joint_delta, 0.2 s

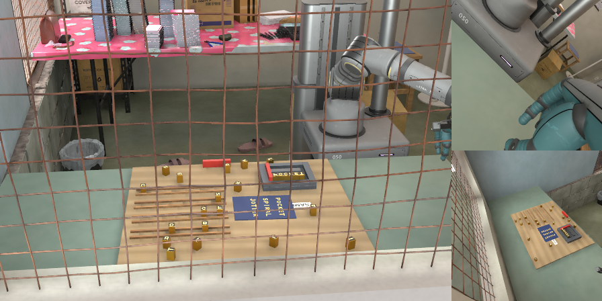R joints 16 51 60 75 -15 103 -132, 407 164 88, -1 2 -100, -100 9 2, 12, tips 13 22 104, 13 56 105, 5 37 62. Torso joints 485. Base. Camera 1624 -494 743, -89 7 -45, 8 100 -1

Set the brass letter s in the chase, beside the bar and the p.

R669426505629572408542502t500499500i500501500m500500500 B500500500
